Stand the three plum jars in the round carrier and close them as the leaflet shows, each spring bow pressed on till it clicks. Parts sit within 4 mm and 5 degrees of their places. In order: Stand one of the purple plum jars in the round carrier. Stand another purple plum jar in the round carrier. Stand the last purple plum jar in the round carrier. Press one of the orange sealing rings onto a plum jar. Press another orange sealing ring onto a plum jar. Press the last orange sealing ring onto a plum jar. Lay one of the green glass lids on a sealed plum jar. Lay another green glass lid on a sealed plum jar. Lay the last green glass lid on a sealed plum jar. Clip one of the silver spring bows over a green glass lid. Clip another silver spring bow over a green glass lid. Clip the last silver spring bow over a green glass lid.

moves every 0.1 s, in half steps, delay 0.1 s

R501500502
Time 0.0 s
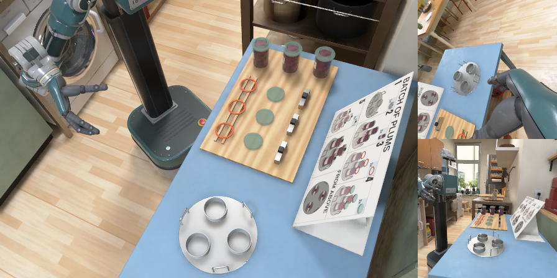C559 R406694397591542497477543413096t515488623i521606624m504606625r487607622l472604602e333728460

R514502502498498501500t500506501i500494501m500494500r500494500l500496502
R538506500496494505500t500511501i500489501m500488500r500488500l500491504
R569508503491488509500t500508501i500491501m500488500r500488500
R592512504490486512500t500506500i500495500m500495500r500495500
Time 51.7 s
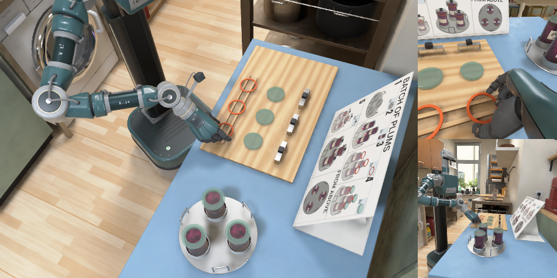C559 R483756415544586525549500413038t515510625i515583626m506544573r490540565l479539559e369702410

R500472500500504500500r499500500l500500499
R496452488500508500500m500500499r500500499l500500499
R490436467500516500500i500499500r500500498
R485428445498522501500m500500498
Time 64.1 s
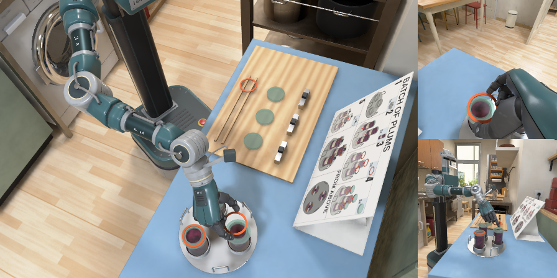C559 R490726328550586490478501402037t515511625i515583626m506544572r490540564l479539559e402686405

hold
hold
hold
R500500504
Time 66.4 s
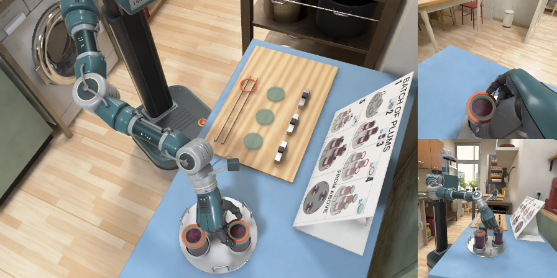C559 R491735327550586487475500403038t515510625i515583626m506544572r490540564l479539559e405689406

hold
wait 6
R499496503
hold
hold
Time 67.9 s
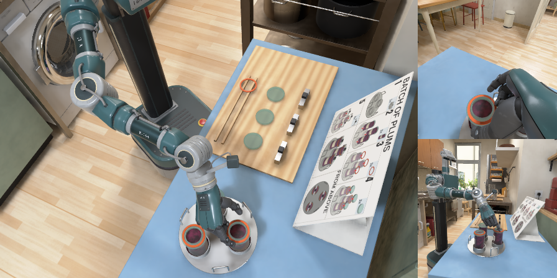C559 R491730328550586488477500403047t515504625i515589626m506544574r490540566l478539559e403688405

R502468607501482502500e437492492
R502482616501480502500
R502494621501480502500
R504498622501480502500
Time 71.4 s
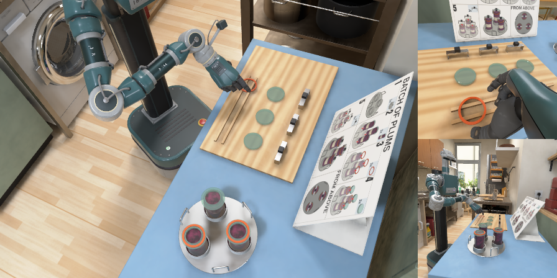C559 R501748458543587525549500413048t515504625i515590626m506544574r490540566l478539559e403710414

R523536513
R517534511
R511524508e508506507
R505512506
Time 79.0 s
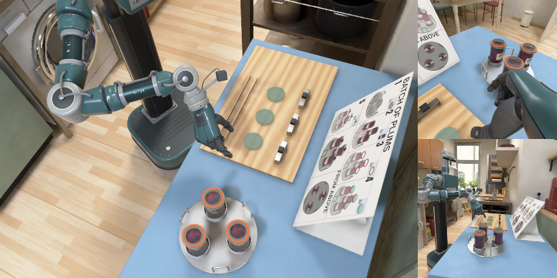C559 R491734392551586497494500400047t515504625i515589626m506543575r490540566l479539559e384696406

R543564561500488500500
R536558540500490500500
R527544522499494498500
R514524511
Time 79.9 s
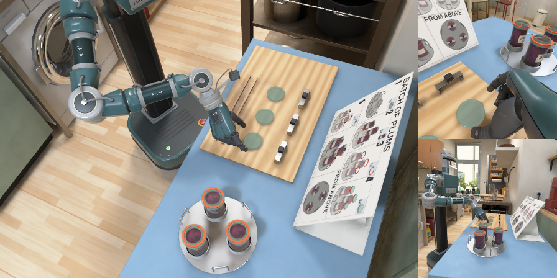C559 R500748403552585501502500400047t515504625i515589626m506543575r490540566l479539559e393706410

R523532510
R522538509
R519532506
R513522502
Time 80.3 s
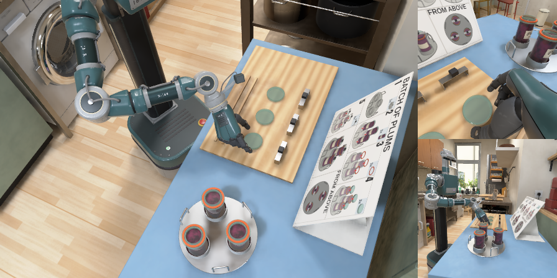C559 R504754405552585502503500400047t515504625i515589626m506543575r490540566l479539559e397708412

R508510503
R502504504
hold
hold
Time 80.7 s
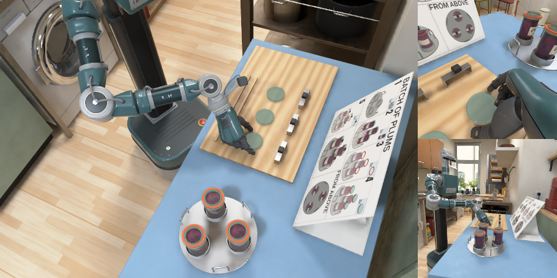C559 R506756405552585501503500400047t515504624i515590626m506543575r490540566l479539559e398709413

R502500504
R502496504
hold
hold
hold
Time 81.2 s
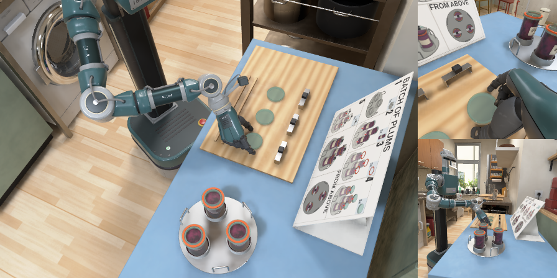C559 R506756405552585502503500400047t515504625i515590626m506543575r490540566l479539559e398709413

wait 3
Rt500504500i500496500
hold
Rt500504500
Rt500504500i500496500
Rt500504500i500496500
Ri500496500
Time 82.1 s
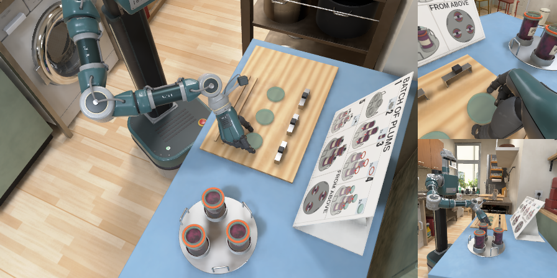C559 R506756405552585501503500400041t515508625i515585626m506543575r490540566l479539559e398709413

Rt500503500i500496500
Rt500503500i500501500
Rt501500500i500499500
Rt501504500i501495500m500500498r500500499l500500499
Rt501506500i501492500m500500497r500500497l501500497
Rt500507499
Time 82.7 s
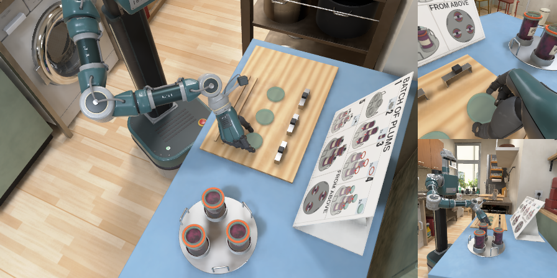C559 R506756405552585501503500400036t515511625i515582626m506543574r490540566l479539559e398709413

R498486501500502500500t499508499i500493499m500500497r500500497
R497466499t500508499m500500497r500500497l500500498e499482489
R490442485500506500500m500500497l500500498e493470483
R477426460500508500500m500500497r500500497l500500498e482462478
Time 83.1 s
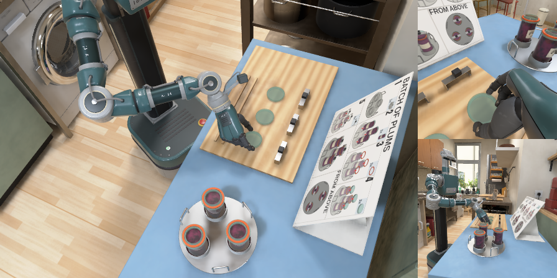C559 R505752404552585501502500400035t515512624i515581625m506544570r490540562l479539556e398708412

R465422437500512500500m500500497r500501497l501501498e467458476
R457428421500514500500e461458477
R451436415500514500500m500500497l500501499e457462482
R449444411500512500500e456466485
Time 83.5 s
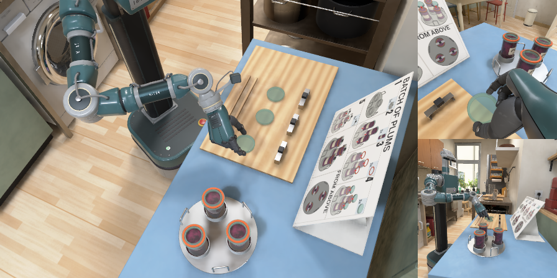C559 R498738391552585497493500400035t515512624i515582625m506544567r490540559l479540553e393700408

R448450408500512500500m500501498r500501499l500501499e455466487
R447456406500514500500e459468490
R446460404498514501500e461472493
R446464404497514499500r499501499e466476495
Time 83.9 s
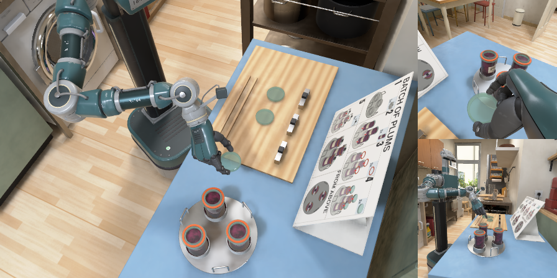C559 R487728371552585492484501401036t515512624i515582625m506544564r490541558l479541552e384693405

R445468402500514500500e471478497
R445472402500514500500e476478497
R444476401498514501500
R442484402498514501500
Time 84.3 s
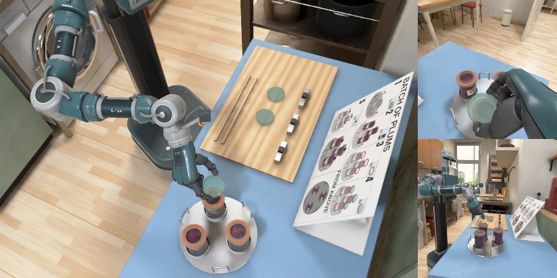C559 R476722350551585487474501403036t515512624i515582625m506545564r490542558l479541552e378688404

R442494402499514498500
R444508405499514498500
R456524424498512501500
R473536453498510501500
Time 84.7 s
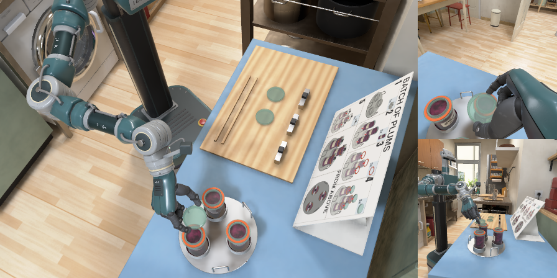C559 R464723330549585483465501406036t515512624i515582625m506545564r490542558l479541552e376687404

R487534480
hold
hold
hold
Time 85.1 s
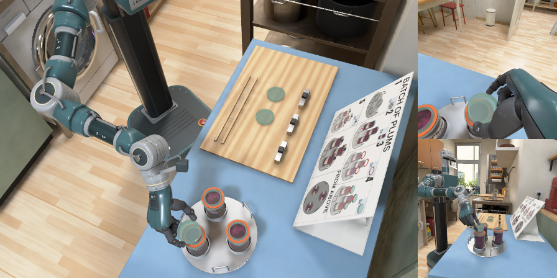C559 R462728325548585481463500407036t515512624i515582625m506545564r490542558l479541552e377689404

hold
hold
R504504500e510496497
R508510498
R509518500
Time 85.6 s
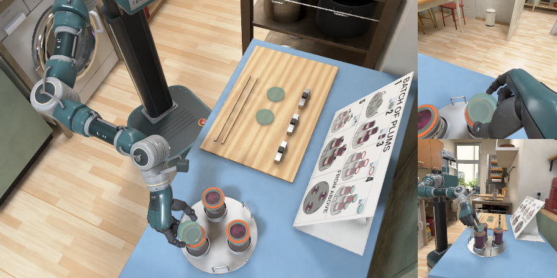C559 R462729324548585481462500407036t515512624i515582625m506545564r490542558l479541552e378688404

R505522502
R504518503
R501510502
R500504504
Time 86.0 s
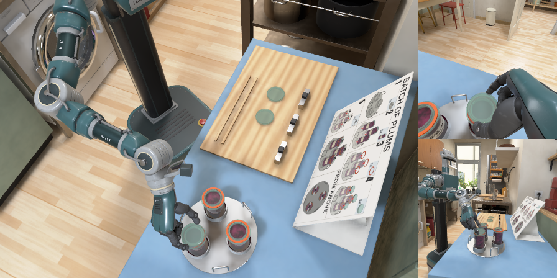C559 R463733324548585481463500407036t515512624i515582625m506545564r490542558l479541552e380690404

hold
R499500503
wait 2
Rt500505500i501494500
R501498502t500502500i500498500
Rt500499500i500501500
Rt500499500i500502500
Rt500498500i500502500
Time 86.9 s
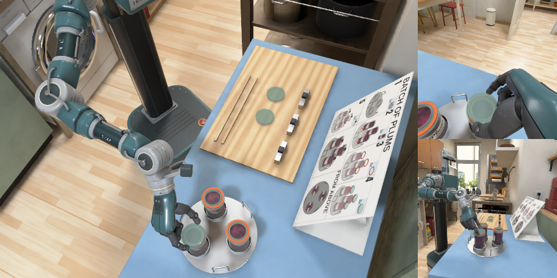C559 R463733324548585481462500407037t515511624i515582625m506545564r490542558l479541552e380690404

Rt500498500i500503500
R500496504t500494500i500505500m500500502r500500501l500500501
Rt500494500i500506500m500499505r500500503l500500503
Rm500500506r500499504l500499503
R499498503m500500506r500499502l500500503
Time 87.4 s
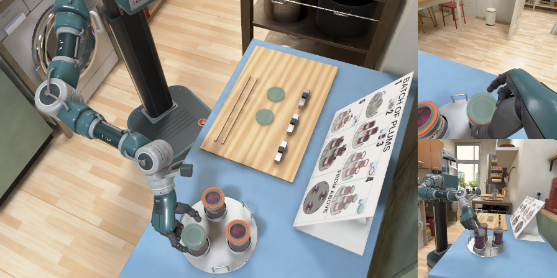C559 R463733324548585481462500407045t515506624i515588625m506544566r490542559l478541553e380690404

Rm500500505r500500502l501498503
Rr500500502l501498503
R500496504m500500502l501499503
R501478506r500500502
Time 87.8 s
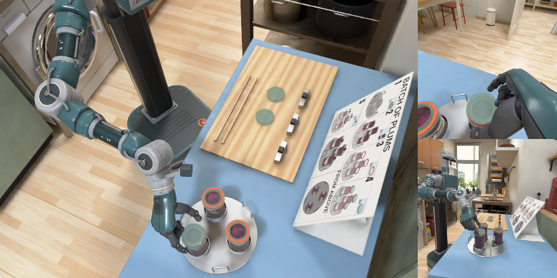C559 R463733324548585481462500407048t515503624i515590625m506544573r490541562l479539557e380690404

R505458513500498500500m500500501r500500502
R516448539500492500500r500500502l500500501
R527454569500488500500
R537468593500484500500r500499501e482494500
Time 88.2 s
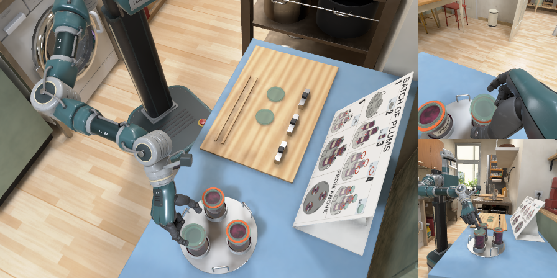C559 R465726329549585482465500406048t515503624i515590625m506544574r490541565l479539559e378688404

R542482602500484500500r500499501e485496501
R544496606500484500500e492502502
R544502606500484500500e501508502
R543510604501484502500e505512502
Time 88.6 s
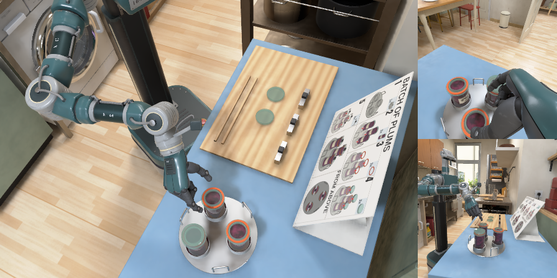C559 R473722349551585487476500403048t515503624i515590625m506544574r490540566l478539560e375687404

R543512604503484501500e510514502
R545514605502484499500e513516502
R545516605500484500500e522516502
R544520603500484500500
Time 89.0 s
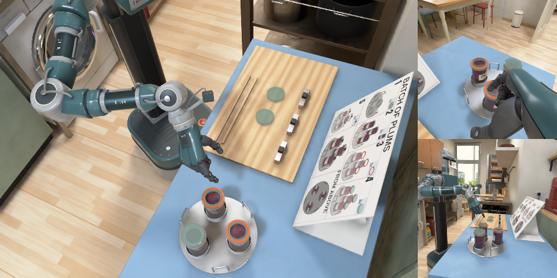C559 R482725370552585493486500401048t515503624i515590625m506544574r490540566l478539560e377690405

R545522600500484500500
R545524600500484500500
R545526600500484500500e541522506
R547530599500484500500e545522508
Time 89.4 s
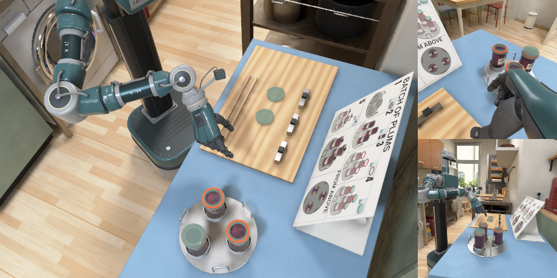C559 R491730391553585499497500400048t515503624i515590625m506544574r490540566l478539560e383695406

R548532597500484500500e548526511
R549536594501484502500e550530514
R550540591500484500500e552532518
R551546586500486500500e551532521
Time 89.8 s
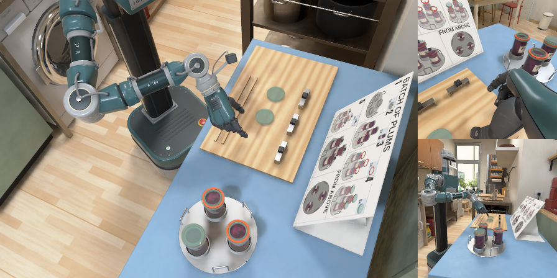C559 R501736410552585505508500400048t515503624i515590625m506544574r490540566l478539560e393700408

R549550578500486500500e550534523
R542546555500488500500e538528521
R531540534500490500500e524520517
R517524516
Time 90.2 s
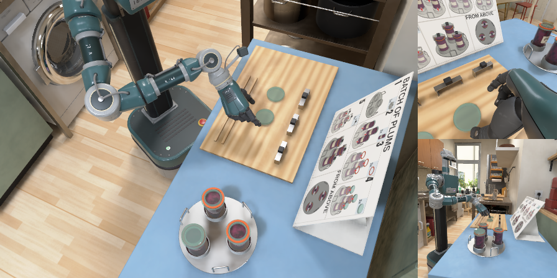C559 R510746423552585509517500402048t515503624i515590625m506544574r490540566l478539560e403707412

hold
hold
hold
R504508507
R511518512499498498500
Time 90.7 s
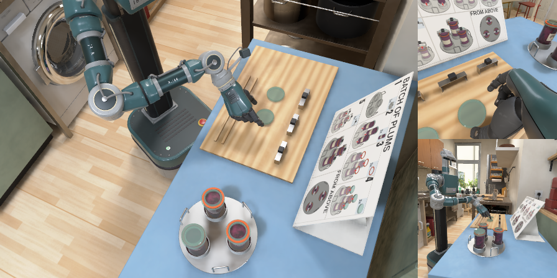C559 R512748425551585510519500402048t515503624i515590625m506544574r490540566l478539560e405708414

R517530516
R520532512
R518528509
R513520504
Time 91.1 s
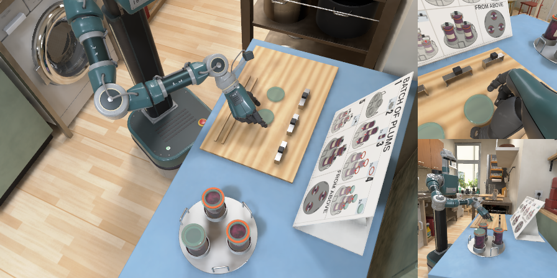C559 R515753427552585510520500402048t515503624i515590625m506544574r490540566l478539560e407711416

R506510503
hold
hold
Rt500503500i500496500
Rt500506500i500494500
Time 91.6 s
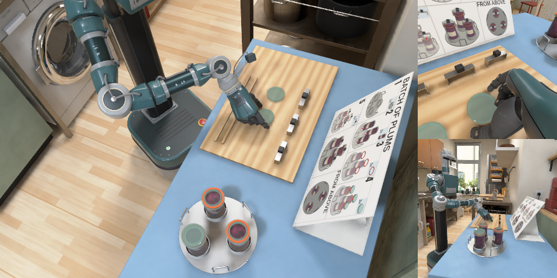C559 R516756427552585510520500402048t515503624i515590625m506544574r490540566l478539560e408712417

hold
Rt500505500i500494500
Rt500505500i500495500
Ri500495500
Rt500499500i500500501
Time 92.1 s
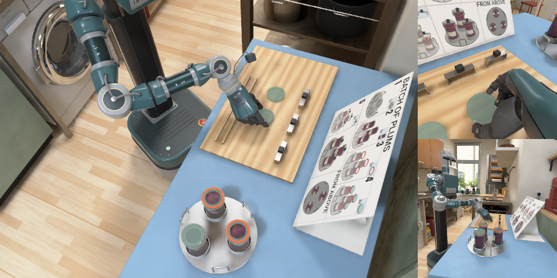C559 R516756427552585510520500402038t515510624i515582625m506544574r490540566l478539560e408712417

Rt500503500i501496500m500500499
R501496502t500507500i501492500m500500497r500500497l501500497
R500478500500502500500e504486491
R498456492500504500500t500508499m500500497r500500497
R490434467500508500500i500493499m500500497r500500497l500500498
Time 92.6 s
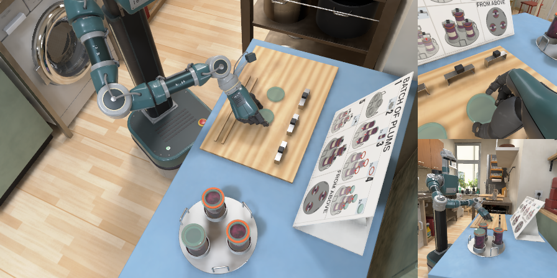C559 R516755427552585510519500402036t515511624i516580626m506544572r490540564l479539557e409711417

R482426439500510500500m500500497l500500498
R477428417500512500500t501508500m500500497r500500497l500500498e473454469
R474438407500512500500i500492499m500500497r500501497l501501498
R473446401500514500500t500506500i500494500m500500497l501501498
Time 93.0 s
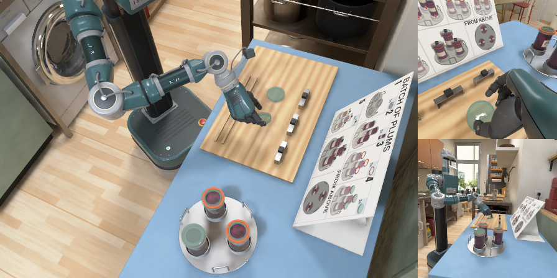C559 R513741416553585507513500401027t515517624i515575625m506544568r490540561l479539555e405704412

R472454402500512500500t499499501i499500501m500500507r500500506l500500505
R483470437498508501500t499503501i500497501l500499506
R493486474t500503500i500496500
Rt500506500i500494500
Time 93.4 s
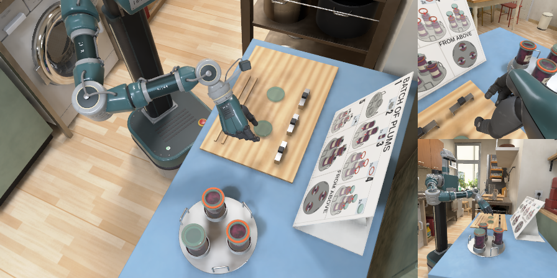C559 R508732397553585503505500400023t515519625i515572626m507543572r490540564l479539558e399698408

R500500504t500506500i500494500
R499498503i500495500
Rt500505500i501494500
Rt500505500i501494500
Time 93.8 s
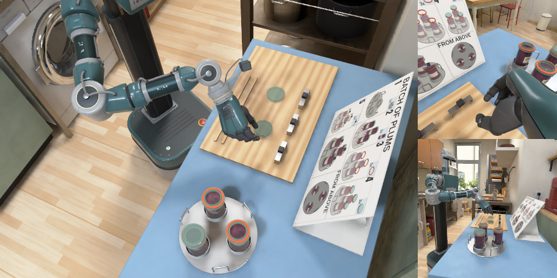C559 R508732397553585502505500400013t515526625i515565626m507544574r490540566l479539560e399698408

Rt500505500i501495500
Rt500505500i500494500
Rt500505500i500495500
Rt500506500i500494500
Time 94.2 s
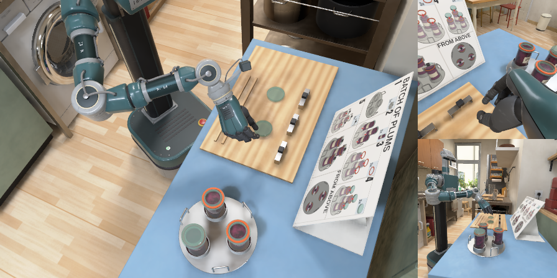C559 R508732397553585502505500400004t515532625i516558626m507544574r490540566l479539560e399698408

Rt500506500i501494500
R500500504t499500500i500501500
R499498516500498500500t500493499i499511499
R496496531500496500500t500486500i499518500
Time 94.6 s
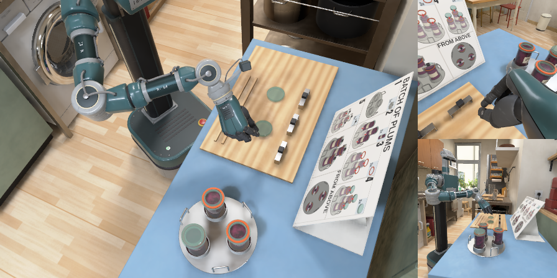C559 R508732397553585502505500400000t515538625i517552626m507544574r490540566l479539560e399698408

R494514550500496500500t500483500i499521499
R495540564500494500500t500481500i499520499
R497562569500492500500t500481500i500519500
R501566563500492500500t500484500i500516500e504534516
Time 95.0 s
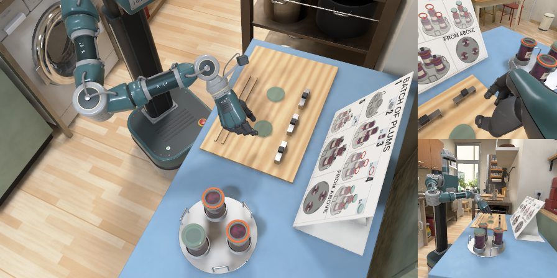C559 R507734404553585504507500400019t515523625i516571626m507544574r490540566l479539560e399701409

R508558546500494500500i500510500e507526514
R512544528500496500500e510518511
R507526514
hold
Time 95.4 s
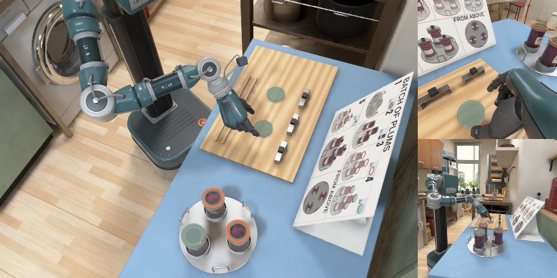C559 R508747415552585506512500401047t515505625i515589625m507544574r490540566l479539560e400707412

hold
hold
R508510503500498500500
R515522503
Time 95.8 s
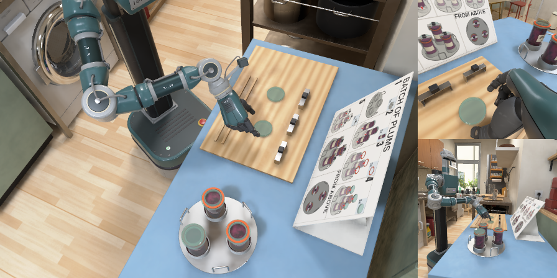C559 R509748415553585506512500401047t515504625i515590625m507544574r490540566l479539560e401708412

R522534507
R522536507
R519530506
R513522502
